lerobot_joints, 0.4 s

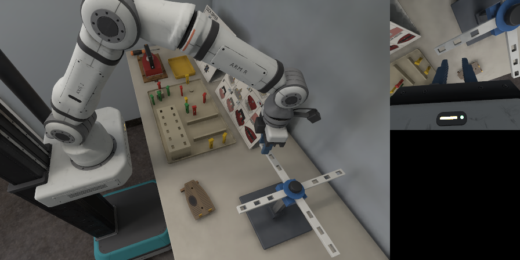R joints 24 33 87 0 60 -3, 598 -237 276, -1 0 -100, -35 -94 0, 28. Torso joints 569. Base. Camera 305 -519 811, 16 60 -78, 95 -31 -4
{"j1.pos": 23.8, "j2.pos": 33.3, "j3.pos": 86.9, "j4.pos": -0.1, "j5.pos": 60.4, "j6.pos": -3.3, "grip.pos": 26, "t1.pos": 569.2, "forward.pos": 0.0, "left.pos": 0.0, "turn_left.pos": 0.0}

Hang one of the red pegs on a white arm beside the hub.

{"j1.pos": 13.9, "j2.pos": 28.3, "j3.pos": 102.1, "j4.pos": 0.5, "j5.pos": 50.3, "j6.pos": 1.2, "grip.pos": 26, "t1.pos": 569.2, "forward.pos": -0.1, "left.pos": 0.0, "turn_left.pos": 0.0}
